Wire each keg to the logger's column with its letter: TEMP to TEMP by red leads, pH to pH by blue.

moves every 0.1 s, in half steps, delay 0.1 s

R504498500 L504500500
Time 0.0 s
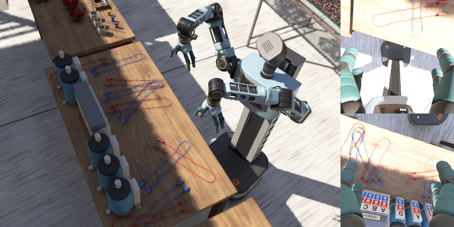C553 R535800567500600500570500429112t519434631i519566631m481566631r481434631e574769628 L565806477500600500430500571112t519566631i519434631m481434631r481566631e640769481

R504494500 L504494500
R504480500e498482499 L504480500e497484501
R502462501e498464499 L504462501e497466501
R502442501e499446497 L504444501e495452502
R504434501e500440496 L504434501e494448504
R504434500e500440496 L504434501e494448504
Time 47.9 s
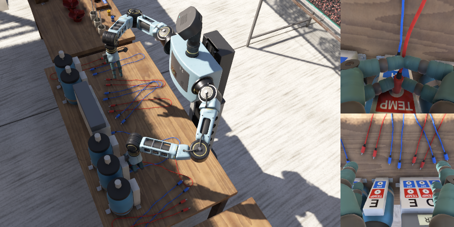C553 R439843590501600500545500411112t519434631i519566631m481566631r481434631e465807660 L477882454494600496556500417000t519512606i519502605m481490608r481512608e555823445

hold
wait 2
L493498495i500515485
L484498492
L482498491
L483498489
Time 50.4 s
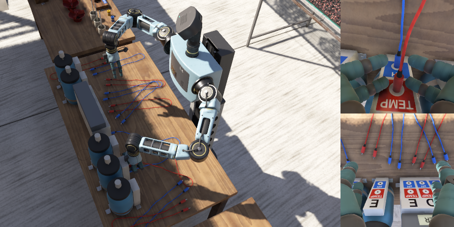C553 R439843590501600500545500411112t519434631i519566631m481566631r481434631e465807660 L476882454495600496556500417027t519522609i519478609m481479609r481521609e555823445

Li500501500
L504500501m500501500
L504498501
hold
L507484503500502500500e501488496
L514462508500506500500
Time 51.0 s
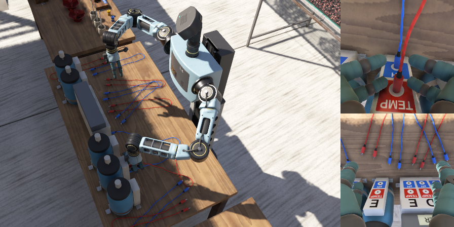C553 R439843590500600500545500411112t519434631i519566631m481566631r481434631e465807660 L476881454495600496556500417026t519521610i519479609m481479609r481522609e555823445

L527446513500524500500
L543446516500550500500
L561462513501578498500
L576484503501604496500
L583504491500620496500
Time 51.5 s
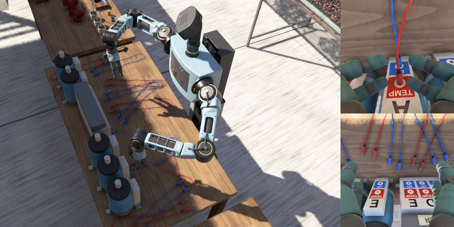C553 R440843591501600500545500411112t519434631i519566631m481566631r481434631e465807660 L485873456494600498522500403026t519521610i519479609m481479609r481522609e564817442

L582516482500628496500
L577522478500630496500
L571522476500632496500
L569524475499632497500
L568524474499632497500
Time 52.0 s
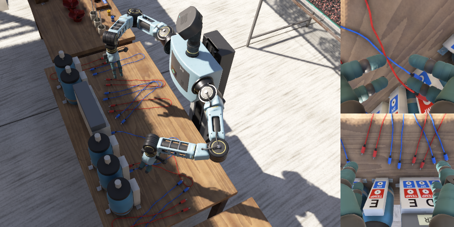C553 R440843590501600500545500411112t519434631i519566631m481566631r481434631e465807660 L500877452497600502437500422026t519521610i519479609m481479609r481522609e577813441

L568526474497632497500
L566526472496632499500
L568526473496632499500
L569528471498632499500
L573530472498630499500
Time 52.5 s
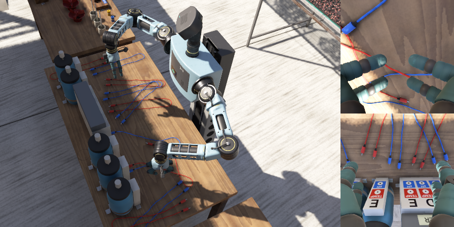C553 R440843590500600500545500411112t519434631i519566631m481566631r481434631e465807660 L514883446500600501400500502026t519521610i519479609m481479609r481522609e588808443

L573534470497628501500
L575536471497616501500
L571538471497598501500
L564540473497570501500
L556546477498540499500
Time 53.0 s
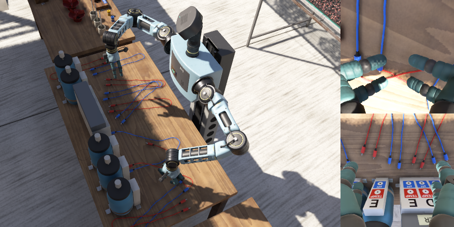C553 R440843590500600500545500411112t519434631i519566631m481566631r481434631e465807660 L527890440500600500429500570026t519521610i519479609m481479609r481522609e596802446

L543540482
L527526491500506500500
hold
hold
L502500501
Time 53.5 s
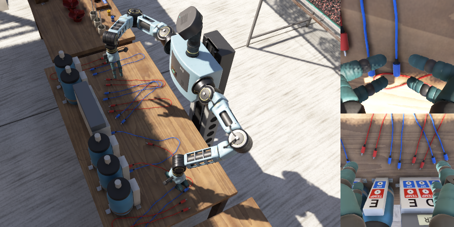C553 R440843590500600500545500411112t519434631i519566631m481566631r481434631e465807660 L533895438500600500435500576026t519521610i519479609m481479609r481522609e598800446

hold
L502502501t500499500r500499500
L504520501t500496497i500506497m500505497r500495497
L506540502500498500500t500497500i500502500m500502500r500497500
L506552502t500495497i500507496m500507496r500493496
L506552502t500501501i500500501m500499501r500501501
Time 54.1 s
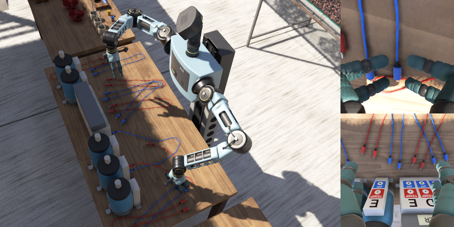C553 R440843590500600500545500411112t519434631i519566631m481566631r481434631e465807660 L533900438500600500434500575019t519518608i519482608m481482608r481518608e596803446

L504542501t500501501i500499501m500499501r500501501
L502530501
L502518501
hold
L502506501500498500500
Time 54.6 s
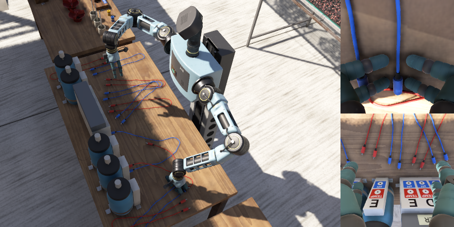C553 R440843591500600500545500411112t519434631i519566631m481566631r481434631e465807660 L534906438500600500434500575020t519518609i519482608m481482608r481518608e595805445

Li500499501
Lm500499501r500501501
hold
Lt500496501i500504501m500504501r500496501
hold
Lt500496501i500504501m500504501r500496501
Lt500495501i500505501m500504501r500496501
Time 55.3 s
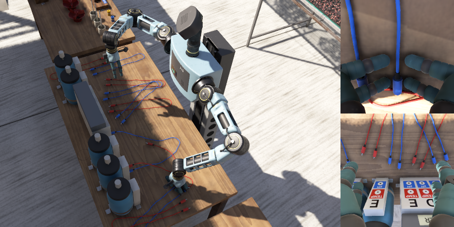C553 R440843591500600500545500411112t519434631i519566631m481566631r481434631e465807660 L533906438500600500434500575014t519515609i519485609m481484608r481515609e595805445

Lm500504501r500496501
Lt500495500i500505500m500504500r500496500
Lt500495500i500505500m500499500r500501500
Lt500495500i500505500
Lt500495500i500505500
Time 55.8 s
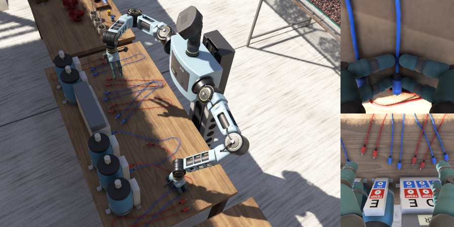C553 R440843591500600500545500411112t519434631i519566631m481566631r481434631e465807660 L533906438500600500433500575001t519508608i519491609m481487608r481513608e595805445

Lt500496501
Lt499500500i500501500
Lt500495496i500509493m500509494r500491494
Lt500490491i500516486m500517487r500483487
Lt500487488i500520480m500521482r500479482
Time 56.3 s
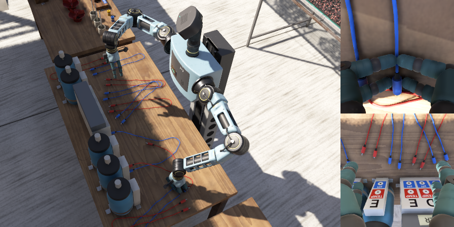C553 R439843591500600500545500411112t519434631i519566631m481566631r481434631e465807660 L533906437500600500433500575000t519506608i519493608m481487607r481512607e595805445

L497496497500494500500i500519482
L489484489500486500500m500519484r500482484
L478476479500464500500
L470476473500436500500
L468478471501408498500
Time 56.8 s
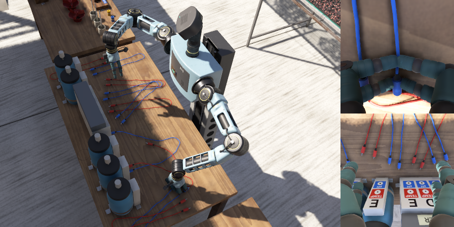C553 R440843590500600500545500411112t519434631i519566631m481566631r481434631e465807660 L531904435500600500425500567000t519505607i519495607m481489607r481511607e594806445

L470474473500388500500
L472466479502376501500
L478462485502370501500
L478462491502368501500
L474468494502368501500
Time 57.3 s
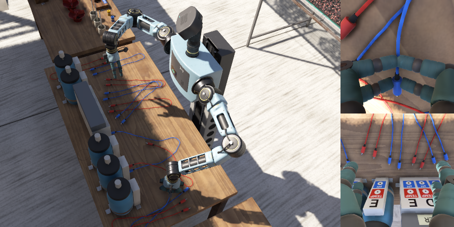C553 R440843590500600500545500411112t519434631i519566631m481566631r481434631e465807660 L525898431500600501400500493000t519505607i519495607m481489607r481511607e592807444

L467474498502368501500
L461482500502368501500
L458486503502368501500e473514492
L457490505499370502500e471516493
L455494504499370502500e469514492
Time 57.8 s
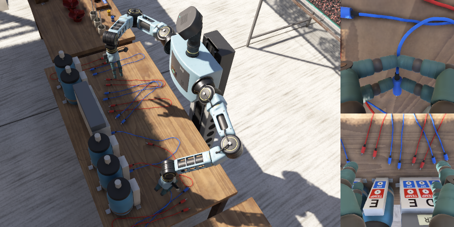C553 R440843590500600500545500411112t519434631i519566631m481566631r481434631e465807660 L518894430498600501445500417000t519505607i519495607m481489607r481511607e588809443

L454498504499368502500
L451500500501374503500
L451504498501386503500
L451508494499410502500
L450512490499440502500
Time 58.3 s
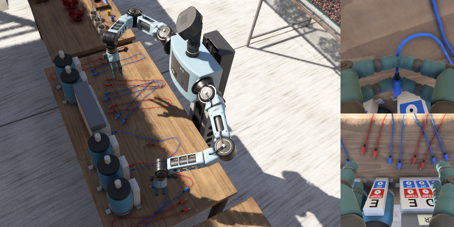C553 R440843590500600500545500411112t519434631i519566631m481566631r481434631e465807660 L509894430497600499520500402000t519505607i519495607m481489607r481511607e582812442

L459512489499468502500
L475508493
hold
L497500501500498500500
hold
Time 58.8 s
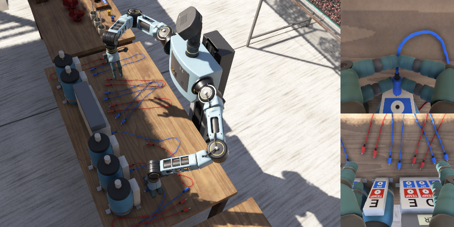C553 R440843590500600500545500411112t519434631i519566631m481566631r481434631e465807660 L502896429497600498545500411000t519505607i519495607m481489607r481511607e575816442

hold
L486498491
L470496482501502498500
L463496479501504496500
L467496481i500517483
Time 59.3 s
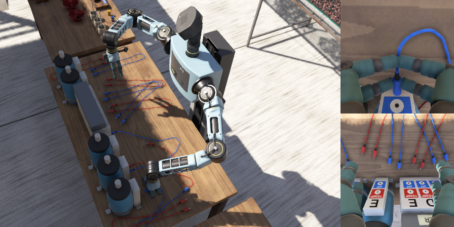C553 R440843590500600500545500411112t519434631i519566631m481566631r481434631e465807660 L499896427497600499545500411000t519505607i519495607m481489607r481511607e571818442

L473498486
L479498488
L482498491
L482498491
L475498486
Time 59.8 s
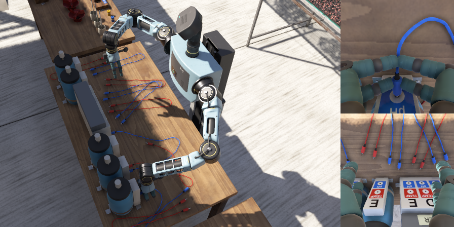C553 R440843591500600500545500411112t519434631i519566631m481566631r481434631e465807660 L495896424499600499544500410000t519505607i519495607m481489607r481511607e566820443

L472500485
L473498486
L482498491
L493500495
L504500501
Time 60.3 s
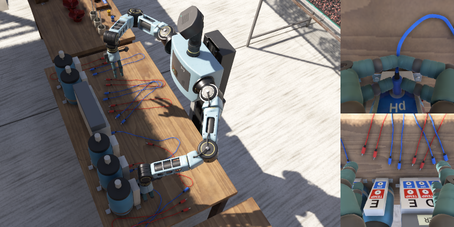C553 R441843591500600500546500411112t519434631i519566631m481566631r481434631e465807660 L493895423499600499544500410000t519505607i519495607m481489607r481511607e564820443

L506500502
hold
hold
hold
hold
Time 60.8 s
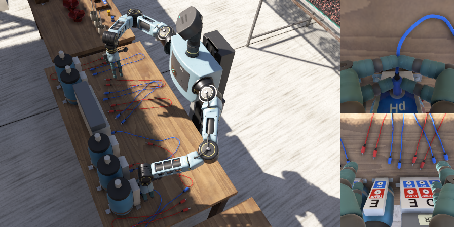C553 R439843590500600500545500411112t519434631i519566631m481566631r481434631e465807660 L493896424498600499544500410000t519505607i519495607m481489607r481511607e565820442

hold
L498500499t500490491i500515486m500517486r500483486
Lt500500497i500504494m500507494r500493494
Lt500511501i500490501m500495500r500505501
L500500500t500515502i500484502m500491502r500510502
L500498500t500516503i500482503m500490502r500510502
L504494501t500509501i500488502m500492502r500509502
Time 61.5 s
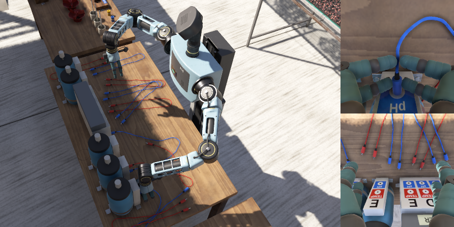C553 R440843590500600500545500411112t519434631i519566631m481566631r481434631e465807660 L493896423499600499544500410014t519516608i519486608m481484608r481517608e565820443

L510474506500508500500t500503501i500496501m500497501r500503501
L520456510500518500500t500499500
L530446516501546498500i500501500
L542450520501574498500
L554464521501602498500
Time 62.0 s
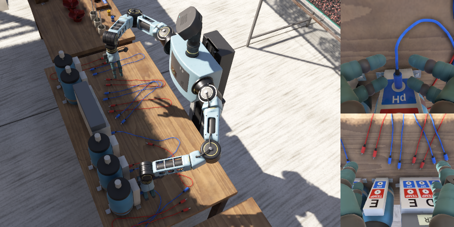C553 R440843590500600500545500411112t519434631i519566631m481566631r481434631e465807660 L495890424499600499536500407027t519521609i519479609m481479609r481522609e569817442

L564478518501620498500
L570490514501628498500
L569498509501632498500
L567502509500634500500
L566506506500636500500
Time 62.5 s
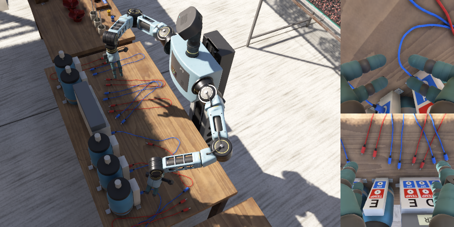C553 R440843590500600500545500411112t519434631i519566631m481566631r481434631e465807660 L508886428499600500450500413026t519521609i519479609m481479609r481521609e583811442

L565506503500636500500
L565508503499634497500
L565508503499634497500
L570510503499634497500
L572512502500634500500
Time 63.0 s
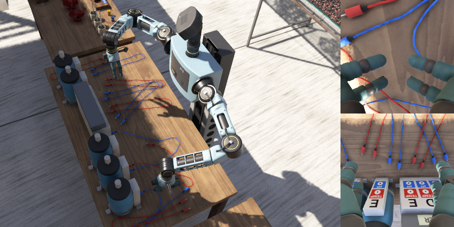C553 R440843590500600500545500411112t519434631i519566631m481566631r481434631e465807660 L521887428500600499401500489026t519521609i519479609m481479609r481521609e592805444

L575514501500632500500
L572516502500618500500
L566520502500600500500
L561528502500568500500
L553534501500538500500
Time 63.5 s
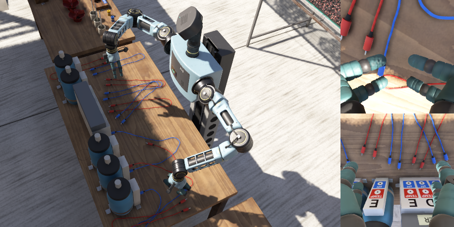C553 R440843590500600500545500411112t519434631i519566631m481566631r481434631e465807660 L535891428500600500424500565026t519521609i519479609m481479609r481521609e600798447

L538528502
hold
L508506501
hold
hold
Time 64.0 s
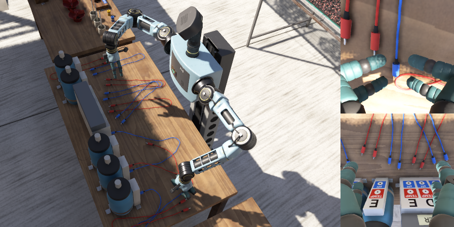C553 R440843590500600500545500411112t519434631i519566631m481566631r481434631e465807660 L541895428500600500432500573026t519521609i519479609m481479609r481521609e601797448

hold
hold
hold
L499498504
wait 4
L506520502500504500500t500498499i500503499m500503499r500497499
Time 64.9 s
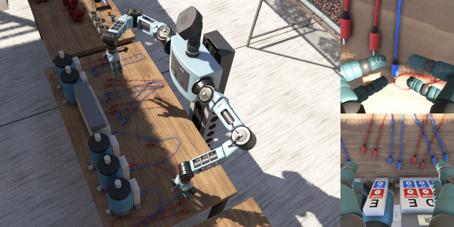C553 R440843590500600500545500411112t519434631i519566631m481566631r481434631e465807660 L541895428500600500432500573026t519521609i519479609m481479609r481521609e601797448

L508542501500506500500t500494496i500509495m500509495r500491495
L508554501500506500500t500497499i500504498m500505498r500495498
L506552500500506500500t500494497i500509495m500510495r500490495
L504542501t500502502i500497502m500497502r500503502
L503530503i500497503r500504503
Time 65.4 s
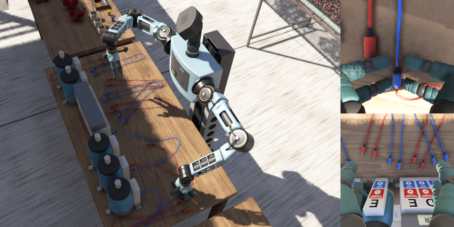C553 R440843590500600500545500411112t519434631i519566631m481566631r481434631e465807660 L542904428500600500435500576013t519515607i519486605m481487606r481513606e598801447

L501518503
Li500497502
hold
Lt500501501i500497502m500499501
Li500497503r500502501
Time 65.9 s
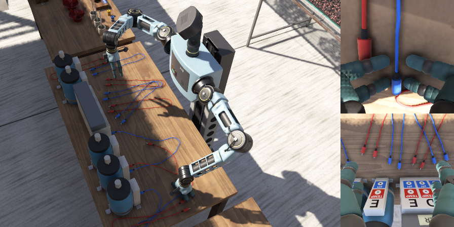C553 R440843591500600500545500411112t519434631i519566631m481566631r481434631e465807660 L542906428500600499435500576019t519518608i519483607m481482608r481517608e598802446

Li500497503
Li500497503r500503501
Li500497503m500498501r500503502
hold
Lt500500502i500498503m500500502r500501502
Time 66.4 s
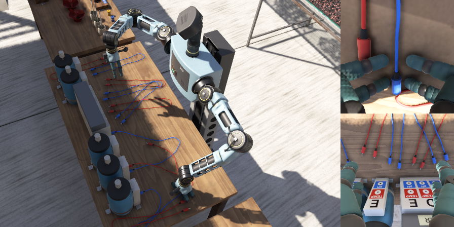C553 R440843591500600500545500411112t519434631i519566631m481566631r481434631e465807660 L542906428500600499435501576021t519518609i519481609m481481609r481518608e598802446

Lt500496501i500504501m500504501r500496501
Lt500495500
Lt500495500i500505500m500505500r500495500
Lt500495500i500505500m500505500r500495500
Lt500495500i500504500m500505500r500495500
Lt500495501i500504501m500499501r500501501
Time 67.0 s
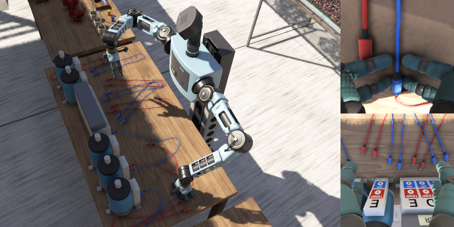C553 R440843591500600500545500411112t519434631i519566631m481566631r481434631e465807660 L541906428500600499435500576008t519512609i519487608m481487609r481513609e598802446

Lt500495501i500504501
Lt500495500i500505500
Lt500495500i500505500
Lt500495500i500505500
Lt500497498i500505497m500505498r500495498
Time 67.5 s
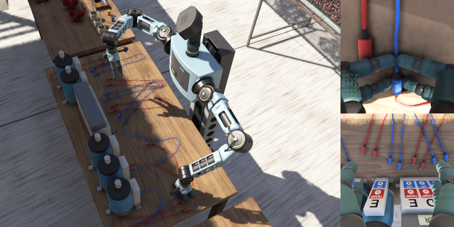C553 R440843591500600500545500411112t519434631i519566631m481566631r481434631e465807660 L541906428500600500435500576000t519506609i519491609m481486609r481514609e598802446

Lt500492493i500513490m500514491r500486491
Lt500488487i500520481m500520482r500480482
Lt500487487i500520480m500520481r500480481
L504482501i500519481m500519482r500481482
L502450501i500518483m500519484r500481484
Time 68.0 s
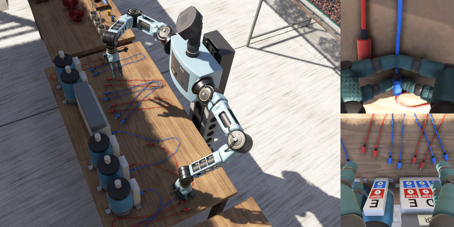C553 R440843590500600500545500411112t519434631i519566631m481566631r481434631e465807660 L542906428500600500435500576000t519504607i519494607m481489607r481511607e598802446

L491424514500492500500t500488490e525472512
L474414535500480500500e522482510
L450428562500460500500m500519483
L428450586500442500500r500481483
L416470601503426499500t500488489
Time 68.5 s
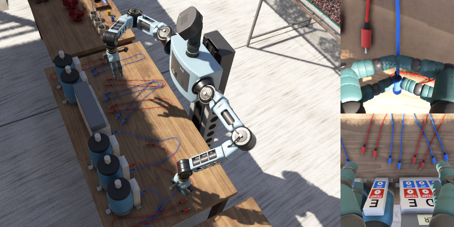C553 R440843590500600500545500411112t519434631i519566631m481566631r481434631e465807660 L537893434500600500425500567000t519504607i519494607m481489607r481511607e601799448

L409482609503416499500
L408488611502408501500
L408490612502400501500
L408492612502394501500
L408492612502390501500
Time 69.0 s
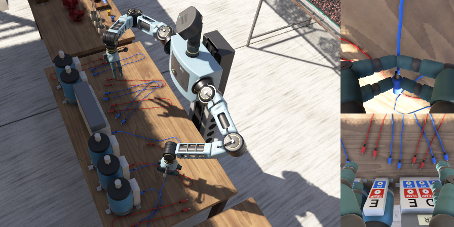C553 R440843590500600500545500411112t519434631i519566631m481566631r481434631e465807660 L519890456500600501401500512000t519504607i519494607m481489607r481511607e587809443

L408494612502388501500
L408496612502386501500
L408496612501384503500
L410498613501384503500
L410500613501384503500
